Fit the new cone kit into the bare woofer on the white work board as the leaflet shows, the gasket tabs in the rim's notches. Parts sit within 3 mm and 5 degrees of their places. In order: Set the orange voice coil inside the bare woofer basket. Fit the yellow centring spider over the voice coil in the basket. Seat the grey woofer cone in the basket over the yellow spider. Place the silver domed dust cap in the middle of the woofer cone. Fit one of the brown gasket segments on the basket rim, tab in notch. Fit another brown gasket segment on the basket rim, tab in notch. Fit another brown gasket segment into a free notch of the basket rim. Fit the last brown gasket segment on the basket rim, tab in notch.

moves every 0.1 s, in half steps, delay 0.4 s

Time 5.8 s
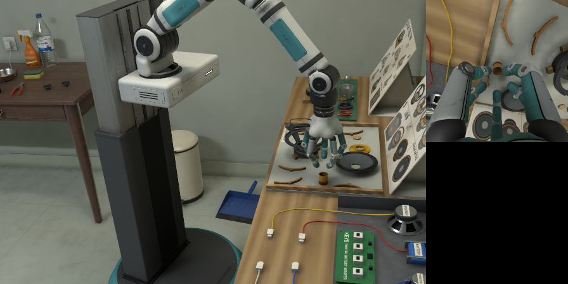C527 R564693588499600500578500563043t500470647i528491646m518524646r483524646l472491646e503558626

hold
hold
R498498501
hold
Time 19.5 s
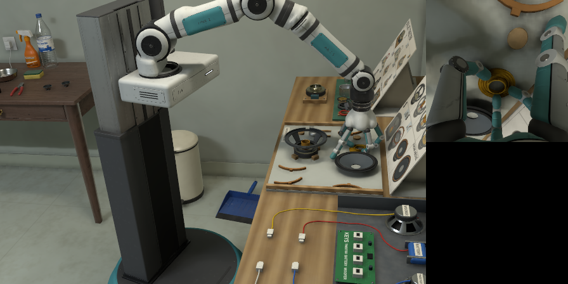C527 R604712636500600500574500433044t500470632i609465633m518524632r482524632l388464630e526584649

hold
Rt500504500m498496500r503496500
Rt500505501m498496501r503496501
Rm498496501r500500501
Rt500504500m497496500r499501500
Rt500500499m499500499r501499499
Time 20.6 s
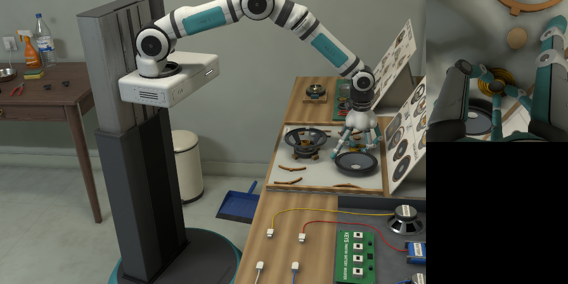C527 R604712636500600500574500433031t500477633i609465633m513518633r485520633l388463630e526584649

Rl501501501
Rl502501501
Ri499500500l501500500
Ri497501502l502500501
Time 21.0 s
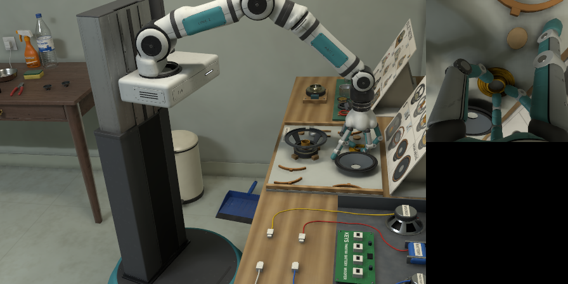C527 R604712636500600500574500433031t500476632i606466636m513518632r486519632l392465633e526584649

Ri497501503l502501502
hold
hold
R496492499i502500498r501499500
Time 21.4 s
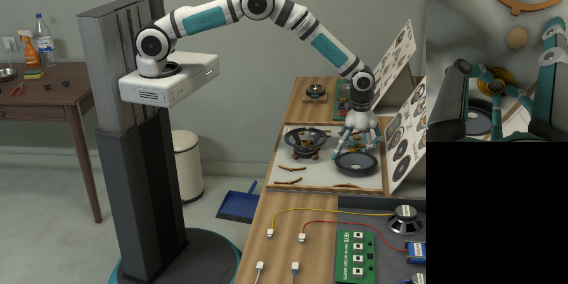C527 R604712636500600500574500433031t500476632i607465634m513518632r486519632l394466635e526584649

R496482499
R496458499
R492430500
R475414499
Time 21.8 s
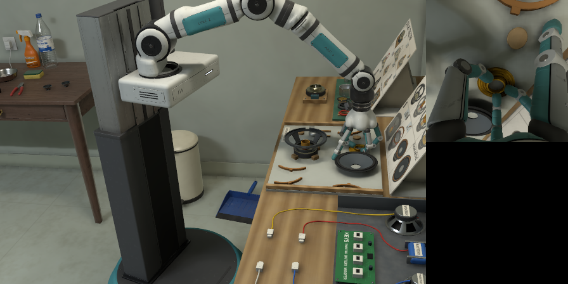C527 R604712636500600500574500433031t500476632i605466636m513518632r486519632l395466636e526584649

R448412499
R420428499
R401456498
R391486499
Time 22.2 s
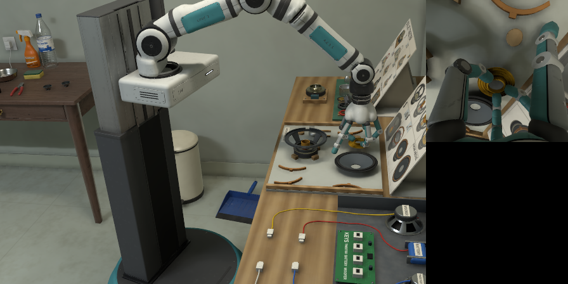C527 R603703636500600500574500433031t500476632i603467638m513518633r486519633l396467637e523577650

R387506501
R393518499
R408526499
R429530499
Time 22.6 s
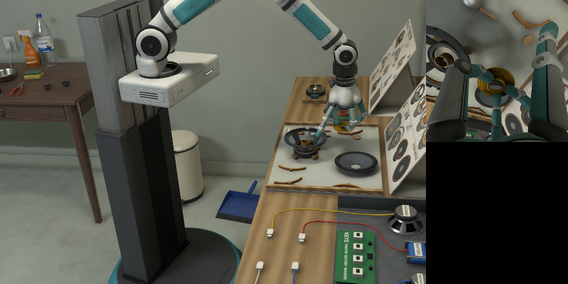C527 R587689636501600500574499433031t500476632i603467638m513518633r486519633l396467637e512558650

R454528499
R475522499
R487518500
R496510499
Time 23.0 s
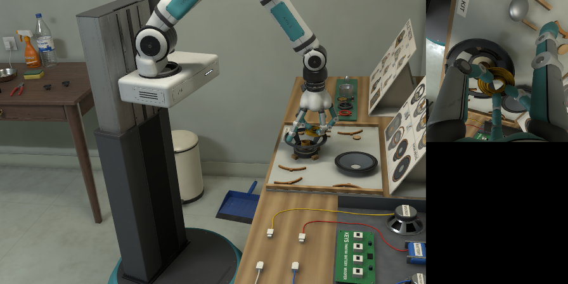C527 R565692637501600500574499433031t500476632i603467638m513518633r486519633l396467637e504548650

hold
hold
hold
hold
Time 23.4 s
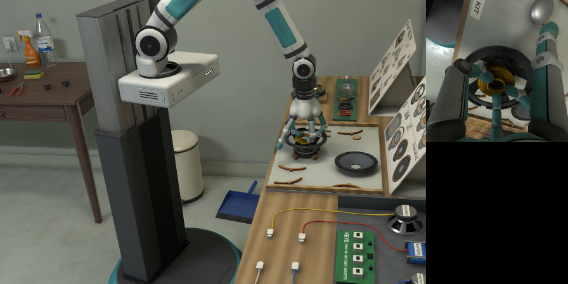C527 R558698637500600500574500433031t500476632i603467638m513518633r486519633l396467637e505549649

hold
R498506501
R500510500
R500510500
R499506498
R498502499
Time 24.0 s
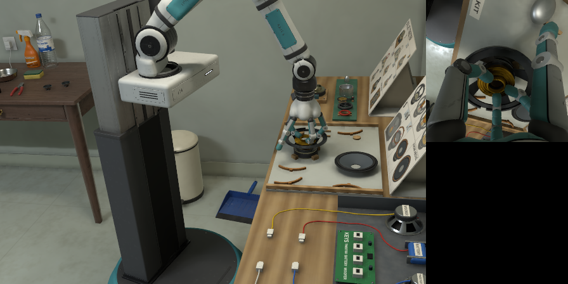C527 R558699637500600500574500433031t500476632i603467638m513518633r486519633l396467637e505550649

hold
hold
hold
Ri502499498
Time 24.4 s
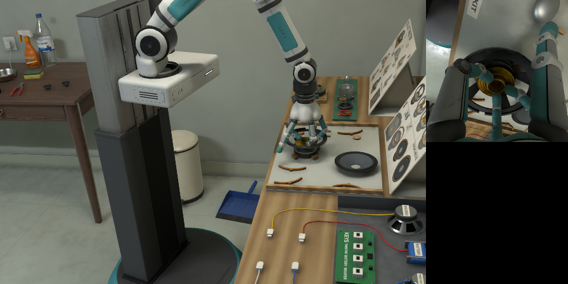C527 R559701637500600500574500433031t500476632i603467638m513518633r486519633l396467637e506551649

Rt500499500i501500500m500499500r500499500
Rm500501500r500501500
Rt500499500m501501500r499501500
Rt500499500i501500500m501502500r499502500
Rt500498500i499500501
Rt500497500i499500501m501502500r498503500
Rm502502500
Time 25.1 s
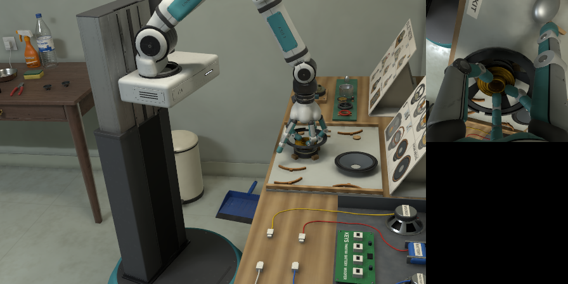C527 R559701637500600500574500433032t500475632i603467638m514518633r485519633l396467637e506551649

R498488499i501500500
R498466499t500497501m502503501r498503501
R498448499t500499501i503499498l498499499
R496442501t500501500i506497495m500501500r500500501l495498496
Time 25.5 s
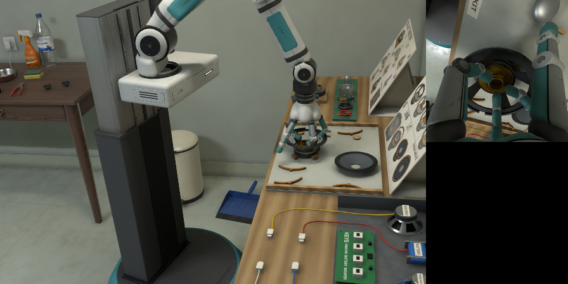C527 R559701637500600500574500433033t500474632i603467638m514519632r485520632l396467637e506551649

R496452501i507497494r501499500l494498495
R498468499i506498494l495498495
R499482498i505499496l496499496
Rl497499497
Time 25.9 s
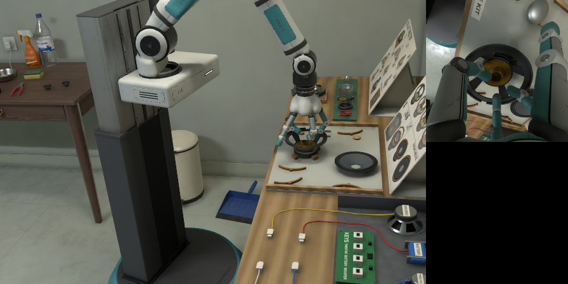C527 R559693637500600500574500433039t500472633i604467637m516521633r483522633l395466636e503547650

Ri502499498
hold
hold
Rt500498503i499500501m501502503r499502503l501500501
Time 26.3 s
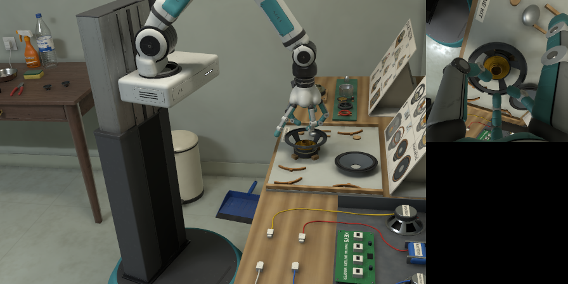C527 R559687637500600500574500433038t500473632i611464630m516521633r484521633l389464631e498543651

Rt500485511i493502506m509513511r491513511l507502506
Rt500465516i483505512m523531516r478531516l517505512
Rt500450512i477508515m532543511r469543511l523507515
Rt500458503i481507511m527538502r473538502l520506511
Rt500472497l512504506
hold
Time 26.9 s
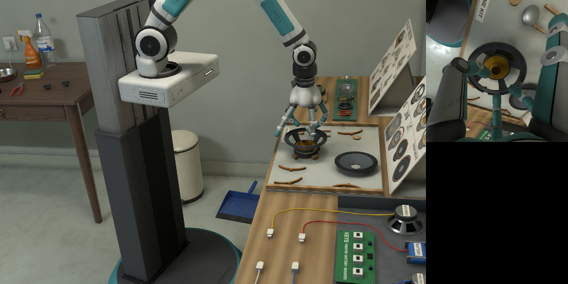C527 R559687637500600500574500433057t500463641i608465633m521529641r479529641l392465633e498543651

Rm502503499
hold
R501492496t500508500i496501500m498497500r501497500l504501500
R509484489t500506500i494501500m497496500r502496500l505502500
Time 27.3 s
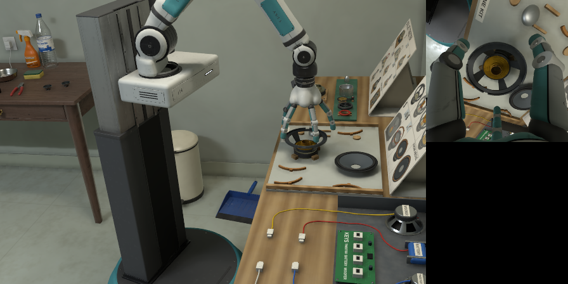C527 R559687637500600500574500433158t500413647i587472646m551571647r449571647l413472646e498543651

R529484472t500505500i495501500m498496500r502496500l505502500
R556490452t500502500i496501500m498497500r502497500l504502500
R578498435t500501501i496501501m498497501r502498501l504501501
R588504425t500508502i485505503m491488503r509488503l514505503
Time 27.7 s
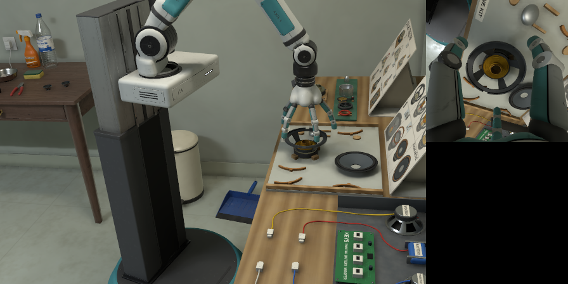C527 R559686636500600500574500433157t500415647i584473647m551571647r449571647l417473647e498543651

R590514425t500500499i499500500m499499500r501499500l500500499
R588524425t500503501i494502501m497495501r503496501l506502501
R571538439t500496499i507498498m504505498r497505498l494498498
R548552458
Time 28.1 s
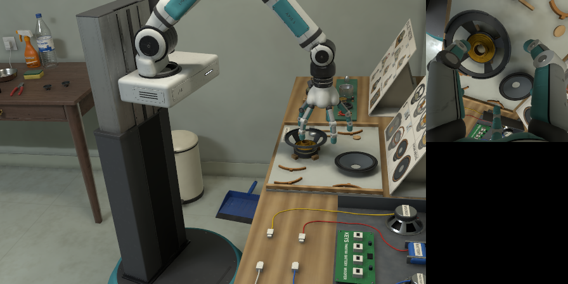C527 R573685625500600500574500433148t500418647i578475647m548566648r451567648l423475647e503548646

R525552478
R508542491
R498528499
R496516501
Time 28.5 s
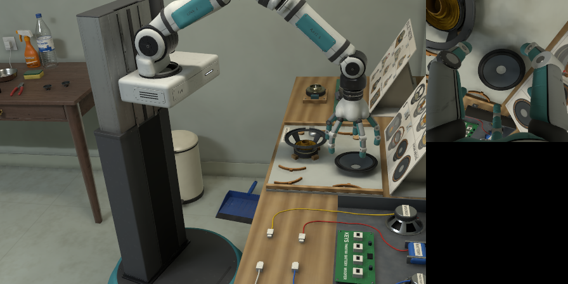C527 R591692610499600500574501433143t500419648i574476648m546563648r454564648l426476648e514565638

R498508501
hold
hold
hold
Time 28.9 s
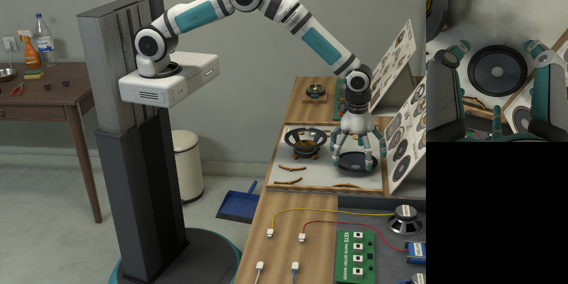C527 R593701608500600500574500433148t500418647i578475647m548566647r452566647l423475647e518574636

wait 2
R498508499t500504500i497501500m498498500r501498500l504501500
R498518501t500506500i495502500m497497500r502497500l505502500
R498520501m498497500r502497500l505502500
R496514501i496501500m498497500r502497500l505502500
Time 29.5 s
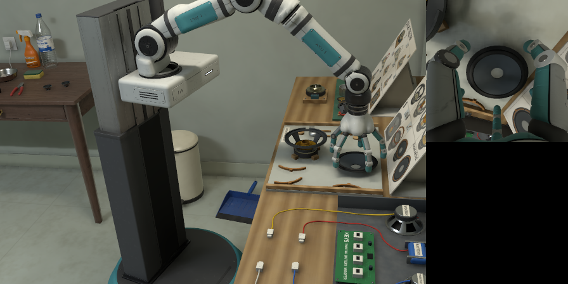C527 R593701608500600500574500433148t500418647i578475647m548566647r452566647l423475647e518574636

Rt500501500i496501500m498497500r502497500l505501500
Rt500502500i496501500m498497500r502497500l505501500
R498498499t500503500i496501500m498497500r502497500l505501500
Rt500503500i496502500m498497500r502497500l505502500
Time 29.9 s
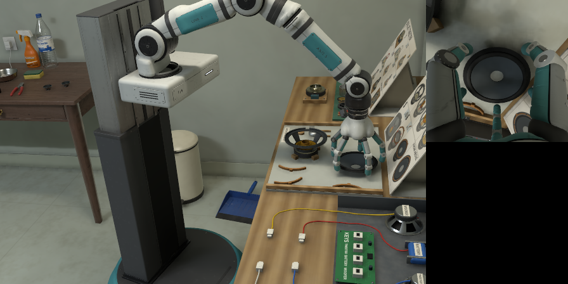C527 R593705608500600500574500433139t500423647i573476647m546563647r454563647l428477646e519577635

Rt500503500i500501500m500501500r502497500l501500500
Rt500503500i501500500m501501500r502497500
Rt500503500r499501500
R498496499t500501500
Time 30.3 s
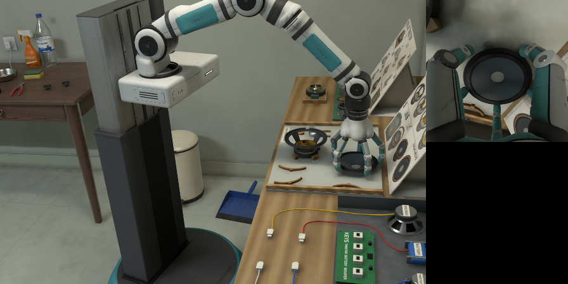C527 R593706608500600500574500433132t500426647i569477647m543560647r457560647l433478646e519577635

R498486499t500499500i497500500m499499500r501499500l503501500
R496472501t500499500
R491448505
R483428512m499499500l502501501
R462424528
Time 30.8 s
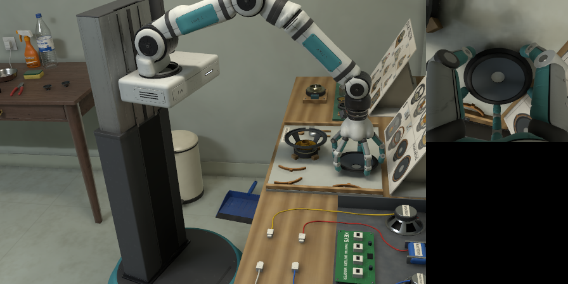C527 R593705608500600500574500433130t500429647i570478646m544561647r457559647l433478646e519577635

R439432546
R424448559
R417464565
R415480565
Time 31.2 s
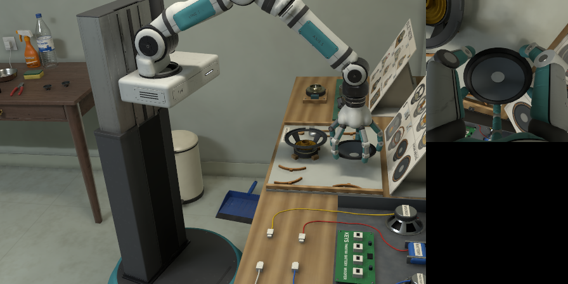C527 R591693610500600500574500433130t500428647i569477646m544560647r458558647l433478646e516569637

R415494565
R425508556
R439520546
R459526529
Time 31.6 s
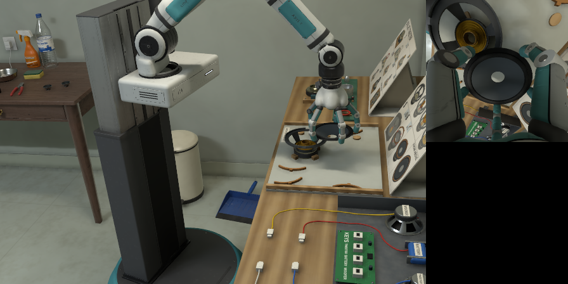C527 R574684624501600499574499433130t500428647i569477646m544560647r458558647l434478647e505551644

R477526515
R489522505
R496514501
R498506501
